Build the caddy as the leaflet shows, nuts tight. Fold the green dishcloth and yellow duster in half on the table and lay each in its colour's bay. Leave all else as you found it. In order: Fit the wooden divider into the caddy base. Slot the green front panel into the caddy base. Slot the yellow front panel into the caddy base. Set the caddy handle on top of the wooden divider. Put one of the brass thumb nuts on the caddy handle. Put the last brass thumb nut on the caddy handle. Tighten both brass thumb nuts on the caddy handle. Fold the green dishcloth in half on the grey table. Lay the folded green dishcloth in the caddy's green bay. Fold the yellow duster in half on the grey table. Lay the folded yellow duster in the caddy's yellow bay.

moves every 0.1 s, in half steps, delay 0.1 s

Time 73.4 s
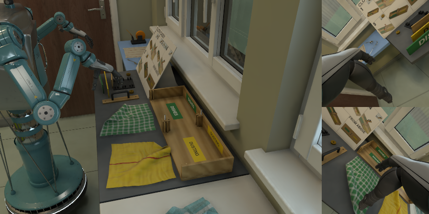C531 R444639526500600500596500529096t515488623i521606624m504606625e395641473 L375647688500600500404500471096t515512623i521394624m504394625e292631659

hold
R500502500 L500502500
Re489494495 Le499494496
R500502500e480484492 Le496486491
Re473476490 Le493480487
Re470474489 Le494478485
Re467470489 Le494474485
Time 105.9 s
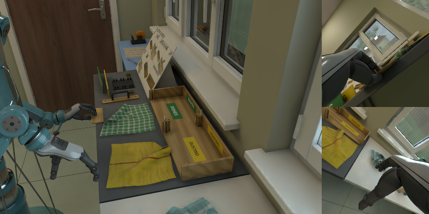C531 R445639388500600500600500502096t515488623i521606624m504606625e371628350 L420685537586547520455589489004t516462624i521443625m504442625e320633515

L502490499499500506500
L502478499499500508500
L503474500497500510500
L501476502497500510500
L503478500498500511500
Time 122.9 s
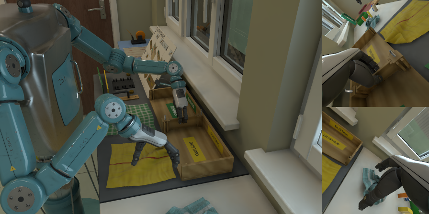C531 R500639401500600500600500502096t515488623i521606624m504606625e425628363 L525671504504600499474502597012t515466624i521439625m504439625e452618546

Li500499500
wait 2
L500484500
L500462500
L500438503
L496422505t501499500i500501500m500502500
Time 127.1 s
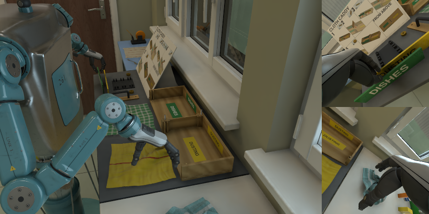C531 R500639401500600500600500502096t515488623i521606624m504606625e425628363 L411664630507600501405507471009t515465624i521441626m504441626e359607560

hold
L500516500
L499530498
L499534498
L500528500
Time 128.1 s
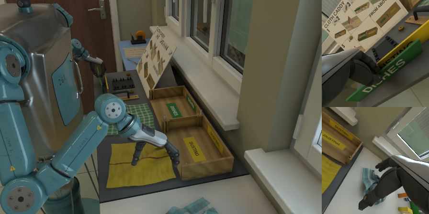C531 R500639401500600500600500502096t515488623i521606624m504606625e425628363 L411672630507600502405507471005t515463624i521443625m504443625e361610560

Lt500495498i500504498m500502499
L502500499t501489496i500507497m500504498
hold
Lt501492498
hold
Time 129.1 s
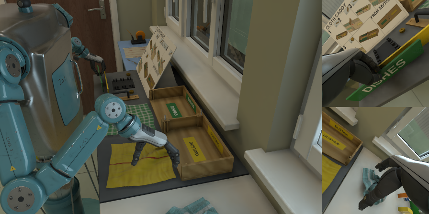C531 R500639401500600500600500502096t515488623i521606624m504606625e425628363 L411668630507600502405507471002t515461624i521445624m504444625e360609560

L500414500
L507404495e469456505
L530414481500500497500e480478497
L555436463502500496500e497508490
L574464452501500494500
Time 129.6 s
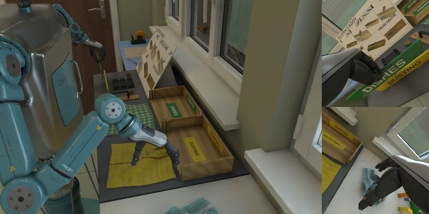C531 R499639401500600500600500502096t515488623i521606624m504606625e425628363 L416646627507600502405508471002t515461624i521445624m504444625e354601560

L584486445501502494500
L587498443503502493500
L589500442501502492500
L590500440501502492500
L590498440503502493500
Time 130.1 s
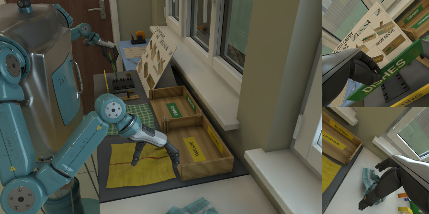C531 R500639401500600500600500502096t515488623i521606624m504606625e425628363 L438643612513599504405513472002t515461624i521445624m504444625e356606558

L589498442501502494500
L587498440500502493500
L586498438500502493500
L587498435501502494500
L585498434502502496500
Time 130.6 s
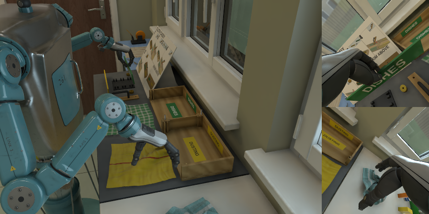C531 R500639401500600500600500502096t515488623i521606624m504606625e425628363 L462643597518598505405519474002t515461624i521445624m504444625e365613560

L582498432
L578498430500502497500
L575498426e566536497
L571498420500502500500e571536493
L566498413498502504500e573532492
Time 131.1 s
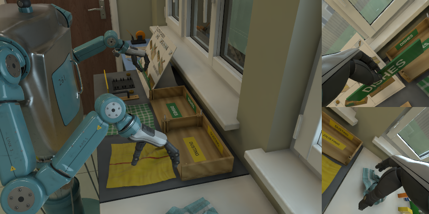C531 R499639401500600500600500502096t515488623i521606624m504606625e425628363 L483642578520598506405521475002t515461624i521445624m504444625e380622561

L558496409497502507500
L548496406496502508500
L538498402495504511500
L531498399497504512500
L526500403498502514500
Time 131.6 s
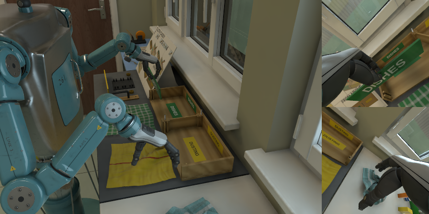C531 R500639401500600500600500502096t515488623i521606624m504606625e425628363 L496642550511599503403512477002t515461624i521445624m504444625e404630557

L524506414497502512500
L515522442497502510500
L508538470
L502544489
L500540497
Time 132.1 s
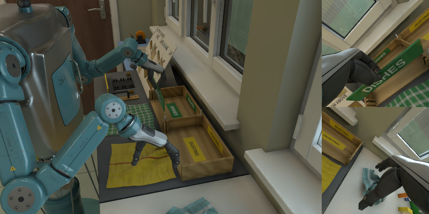C531 R500639401500600500600500502096t515488623i521606624m504606625e425628363 L500647537504600501403505478002t515461624i521445624m504444625e412632551

L500524500
hold
hold
hold
L498502501
L497506502498498501500
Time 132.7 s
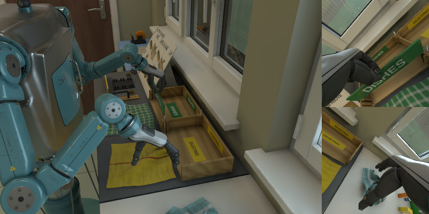C531 R500639401500600500600500502096t515488623i521606624m504606625e425628363 L500652537505600501403505478002t515461624i521445624m504444625e410633550

L497508502
L497510500
L499510498
L500510500
L500512500
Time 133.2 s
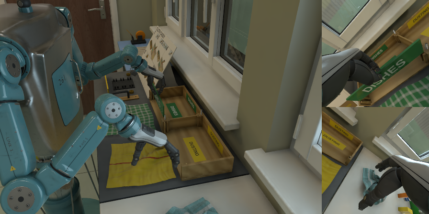C531 R500639401500600500600500502096t515488623i521606624m504606625e425628363 L499654537504600500403504477002t515461624i521445624m504444625e408633550

L500512500
L500510500t501492497i499505499m501504499
hold
L500502500
hold
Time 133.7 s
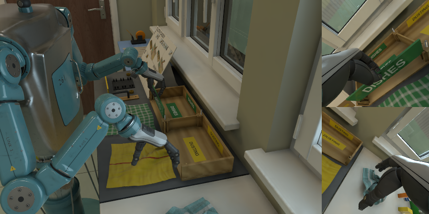C531 R500639401500600500600500502096t515488623i521606624m504606625e425628363 L499656537504600500403504477002t515462624i521445625m505445625e407634549

hold
L500512500
L500526500
L498536501
L498538501
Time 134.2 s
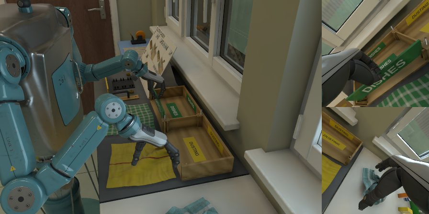C531 R500639401500600500600500502096t515488623i521606624m504606625e425628363 L499660537504600500403504477002t515462624i521445625m505445625e406634549

L500536500
L500530500
L500524503
L500516503498500501500
L498508501
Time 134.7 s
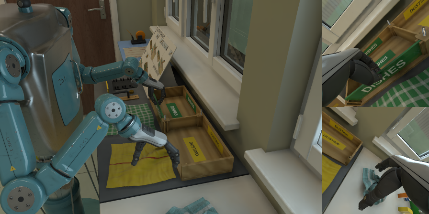C531 R500639401500600500600500502096t515488623i521606624m504606625e425628363 L499668537504600500403504477002t516461624i521445625m505445625e404634547

L500502500t500494498i500504498m500503498
Lt500498499i500501499m500501499
Lt500501500i500499500m500499500
Lt500501500i500499500m500499500
Lt500502500i500498500m500498500
Lt500502500i500497500m500497500
Lt500504500i500496500m500496500
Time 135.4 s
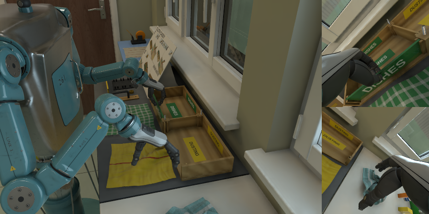C531 R500639401500600500600500502096t515488623i521606624m504606625e425628363 L499668537504600500403503477006t516464624i521443625m505443625e404634547

Li500496500m500496500
hold
Lt500502500
hold
Lm499499500
Lt500501501
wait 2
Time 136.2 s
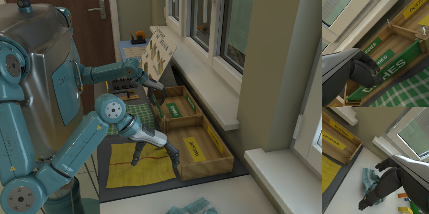C531 R500639401500600500600500502096t515488623i521606624m504606625e425628363 L499668537504600500403503477016t515469624i521438625m504437625e404634547

hold
L500484500
L500464500
L500438503
L497426512t500502500i500497501m500498501
L483440542
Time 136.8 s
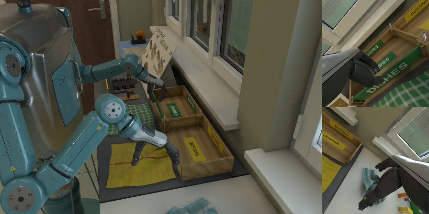C531 R500639401500600500600500502096t515488623i521606624m504606625e425628363 L499661537504600500403504477016t515469625i521438625m504437625e405634548

L469466574502500499500i500498500m500499500
L462490594
L461502600
L460508602
L457508602
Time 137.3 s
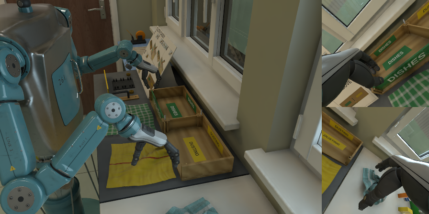C531 R499639401500600500600500502096t515488623i521606624m504606625e425628363 L492653556504600500403504477020t515471625i521436625m504436625e397628559

L452508598502498499500
L447508594
L439510590
L434508587
L427508580502498499500
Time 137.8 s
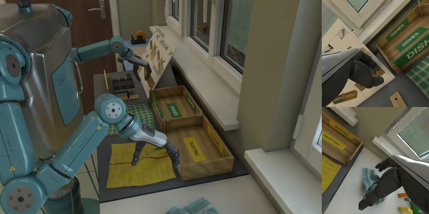C531 R500639401500600500600500502096t515488623i521606624m504606625e425628363 L478655582505600501403505476020t515471625i521436625m504436625e382618566

L420508574
L415508566
L411506561500500500500e446474482
L406506555
L404506552
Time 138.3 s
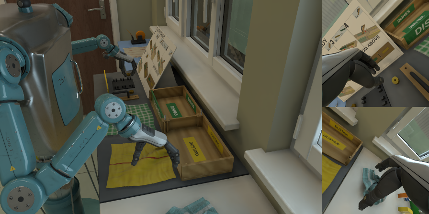C531 R500639401500600500600500502096t515488623i521606624m504606625e425628363 L455657602506600501403506476020t515471625i521436625m504436625e364609563

L403506550502500499500
L403508547
L407512545
L414518542
L439526529
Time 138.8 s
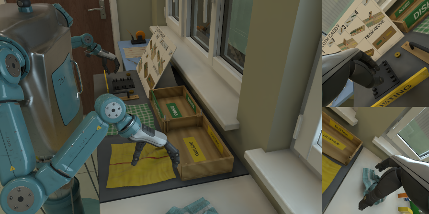C531 R499639401500600500600500502096t515488623i521606624m504606625e425628363 L432659613507600502403507476020t515471625i521436625m504436625e356605558

L467530516
L487520507
hold
hold
L500514500
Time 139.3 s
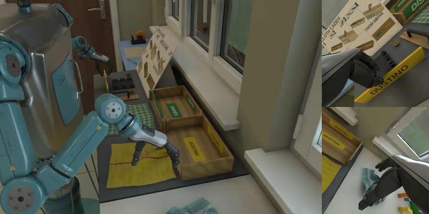C531 R500639401500600500600500502096t515488623i521606624m504606625e425628363 L423664618507600502403507476020t515471625i521436625m504436625e355606557

L500526500500498500500
L500532500
L500532500
L500530500
L500524500
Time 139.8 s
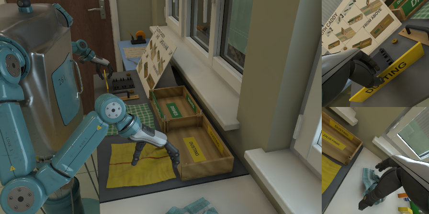C531 R500639401500600500600500502096t515488623i521606624m504606625e425628363 L423670618507600502403507475020t515471625i521436625m504436625e357608556

L500520500
L500514500
L500508500
Lt500496500i500502500m500503500
Lt500495500i500504500m500505500
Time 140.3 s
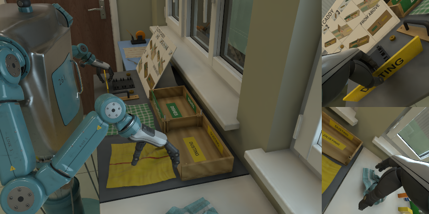C531 R500639401500600500600500502096t515488623i521606624m504606625e425628363 L423675618507600502403507475020t515471625i521436625m504436625e359610556

L503500500t500494500
Lt500494500i500504500m500505500
Lt500495500i500504500m500505500
Lt500495500i500504500m500505500
Lt500495500i500504500m500505500
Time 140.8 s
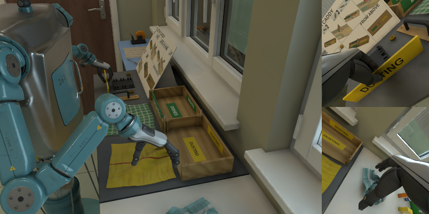C531 R500639401500600500600500502096t515488623i521606624m504606625e425628363 L423675618507600502403507475005t515463625i521442625m504443626e359610556

Lt500500499i500505500m500500499
Lt500500499i500505500
Lt500493498i500501499m501503499
Lt501488497i500502498m501505499
Lt501484496i500504498m500505499
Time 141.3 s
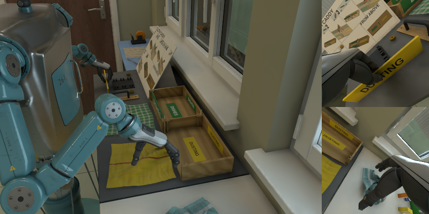C531 R500639401500600500600500502096t515488623i521606624m504606625e425628363 L423675618507600502403507475003t515463625i521445626m504444625e359610556

Lt501486496i500506498m500506498
Li499507497
Lt501488496m501507497
hold
hold
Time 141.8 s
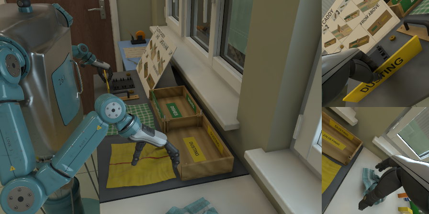C531 R500639401500600500600500502096t515488623i521606624m504606625e425628363 L423675618507600502403507475001t515460625i521444625m504444626e359610556

L500486500
L500468500
L500444500
L500424500
L503408498
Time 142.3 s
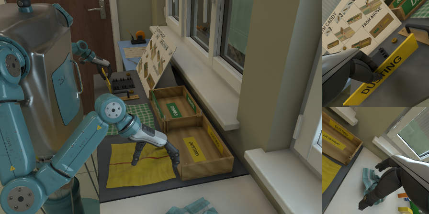C531 R500639401500600500600500502096t515488623i521606624m504606625e425628363 L423668618507600502403507475001t516460625i520444625m505445626e357608556

L510400493e487482502
L535418477500500497500e498500497
L563446457501500494500
L582474443501502492500
L591490438501502492500
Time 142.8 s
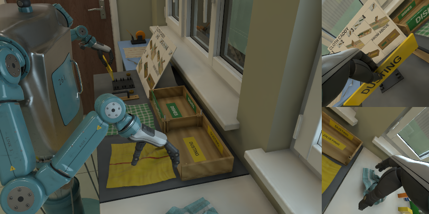C531 R500639401500600500600500502096t515488623i521606624m504606625e425628363 L430647613508600503404509475001t516460625i520444625m505445626e354604557

L593498438501500492500
L593500438501500492500
L592498436501500492500
L592498436501500492500e540530511
L589498432501500492500
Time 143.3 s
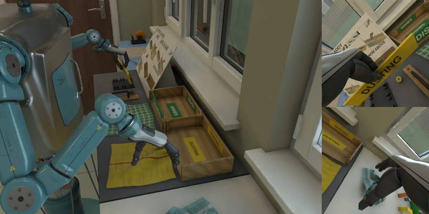C531 R500639401500600500600500502096t515488623i521606624m504606625e425628363 L455646597515599504404516476001t516460625i520444625m505445626e361611558

L585500427501502492500
L580498423t500488496i500506498m500507496
L575498419502500496500
L571498414500500497500
L565498409
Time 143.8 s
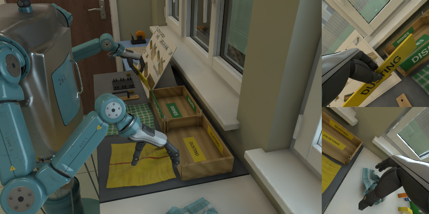C531 R500639401500600500600500502096t515488623i521606624m504606625e425628363 L479646575521598506405522476001t516461625i521444625m504446625e379624557

L560498405
L556498403
L552498401
L545498399
L541498396500502503500
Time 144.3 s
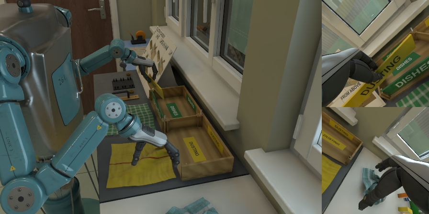C531 R500639401500600500600500502096t515488623i521606624m504606625e425628363 L493645552521598506405522476001t516461625i521444625m504446625e393632550

L538498394
L535498394498502504500
L532498391496502505500e564510459
L530498390497500507500e569502475
L526500393499500506500e573496485
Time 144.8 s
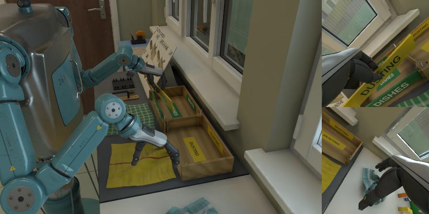C531 R499639401500600500600500502096t515488623i521606624m504606625e425628363 L503645524518598504404519477001t516461625i521444625m504446625e410638535

L525498391499502506500e578490489
L525498391497502507500e582482488
L525498391e585476481
L522500390496500505500e585474471
L524498392497500507500e572476446
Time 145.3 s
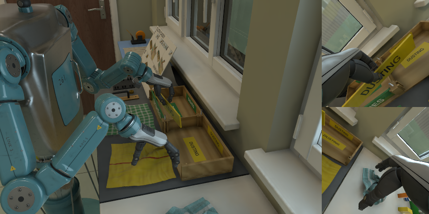C531 R500639401500600500600500502096t515488623i521606624m504606625e425628363 L510645495513599504404514477001t516461625i521444625m504446625e431634531

L524498392497502507500e555478422
L523500395497502507500e540480415
L520504404e537476432
L515520432e530478466
L509538464498502501500e520486498
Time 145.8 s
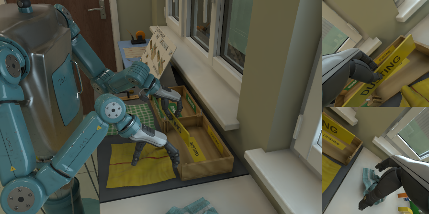C531 R499639401500600500600500502096t515488623i521606624m504606625e425628363 L516645468507600503403508477001t516461625i521444625m504446625e446628513

L503546488e510496515
L500542497e500502514
L500524500t499488496
hold
hold
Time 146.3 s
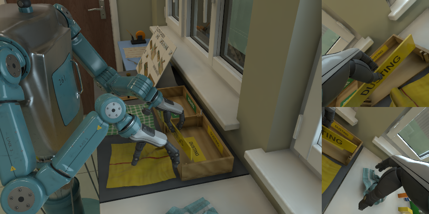C531 R500639401500600500600500502096t515488623i521606624m504606625e425628363 L517654463507600502403507478001t516461625i521444625m504446625e448627515

hold
L498502501498504501500
L498502501498508504500
L498502501496514505500
L500502500496518505500
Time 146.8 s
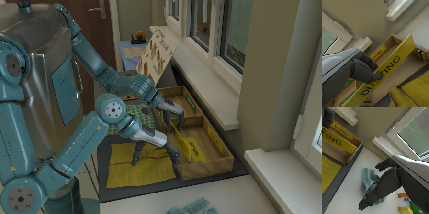C531 R500639401500600500600500502096t515488623i521606624m504606625e425628363 L517655463505600500402505482001t516461625i521444625m504446625e448627516

L500504500496516505500
L500504500498512504500
hold
hold
hold
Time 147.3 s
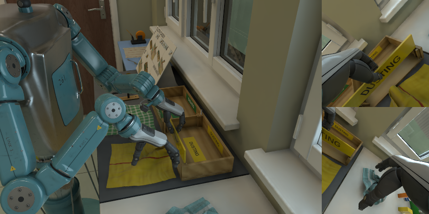C531 R500639401500600500600500502096t515488623i521606624m504606625e425628363 L516656463502600498400502492001t516461625i521444625m504446625e448627519

L498500501498500501500
L500502503498502501500
L500504503
L500506500
L500506500
L500508500t498488496
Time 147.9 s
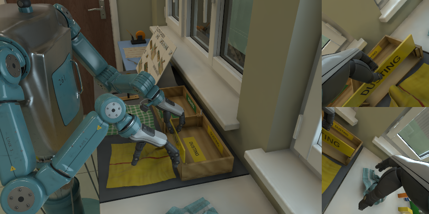C531 R500639401500600500600500502096t515488623i521606624m504606625e425628363 L516656463502600497400501493001t516461625i521444625m504446625e448627519

L500512500
L500512500
L500510500
hold
L500502500
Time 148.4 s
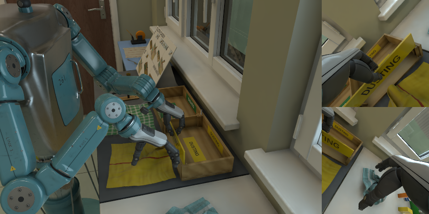C531 R500639401500600500600500502096t515488623i521606624m504606625e425628363 L516659463502600497400501493001t515461625i521444625m504446625e447628519

hold
hold
L501496502500498500500
L500492503
L500492503497498500500
hold
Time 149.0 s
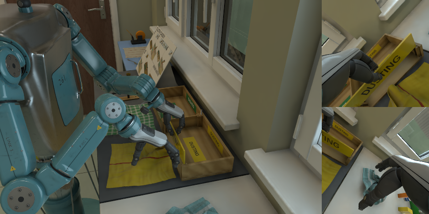C531 R500639401500600500600500502096t515488623i521606624m504606625e425628363 L516658463502600496400502492001t515461625i521444625m504446625e447628520

L500500500500500500500
hold
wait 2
L500500500500498500500
L500502500
L500504500501498502500
